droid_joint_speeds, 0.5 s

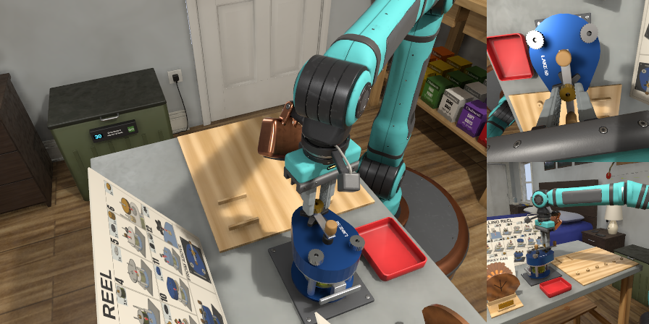R joints -37 -4 98 0 86 120, 505 333 1021, 0 0 -100, 99 12 0, 23. Camera 750 708 1510, -22 -71 -66, -94 33 -4

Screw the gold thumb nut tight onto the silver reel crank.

[0.01, 0.00, 0.00, 0.01, -0.01, -0.01, 0.88]
